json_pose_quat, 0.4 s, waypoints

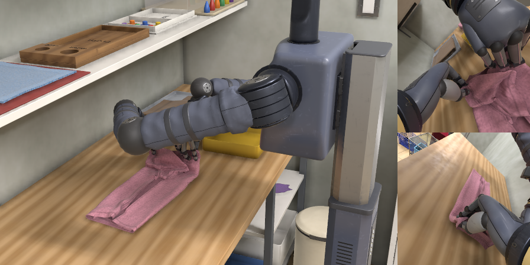R 412 -86 66, -1 -3 -100, 4 100 -3, 0, tips 14 35 125, 25 46 124, 3 51 125, -12 47 121, -28 49 109. L 549 -89 66, 0 -16 -99, 4 99 -16, 1, tips 13 -34 125, 17 -49 125, 3 -50 126, -13 -47 122, -28 -49 109. Base. Camera -294 1288 798, 41 -83 -39, -90 -44 -2
{"right": {"position": [0.412, -0.086, 0.066], "rotation": [0.007, -0.019, -1.000, 0.014], "gripper": 0.000, "thumb": [0.014, 0.035, 0.125], "index": [0.025, 0.046, 0.124], "middle": [0.003, 0.051, 0.125], "ring": [-0.012, 0.047, 0.121], "little": [-0.028, 0.049, 0.109]}, "left": {"position": [0.549, -0.089, 0.066], "rotation": [0.002, 0.019, 0.997, -0.080], "gripper": 0.001, "thumb": [0.013, -0.034, 0.125], "index": [0.017, -0.049, 0.125], "middle": [0.003, -0.050, 0.126], "ring": [-0.013, -0.047, 0.122], "little": [-0.028, -0.049, 0.109]}, "base": [0.000, 0.000, 0.000]}

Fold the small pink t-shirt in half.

{"right": {"position": [0.414, -0.047, 0.100], "rotation": [0.007, -0.019, -0.999, 0.046], "thumb": [0.018, 0.060, 0.115], "index": [0.019, 0.036, 0.120], "middle": [0.004, 0.044, 0.122], "little": [-0.028, 0.050, 0.109]}, "left": {"position": [0.550, -0.048, 0.100], "rotation": [-0.004, 0.020, 0.991, -0.135], "gripper": 0.000, "thumb": [0.018, -0.060, 0.115], "index": [0.019, -0.035, 0.119], "middle": [0.004, -0.043, 0.122], "little": [-0.028, -0.050, 0.109]}}
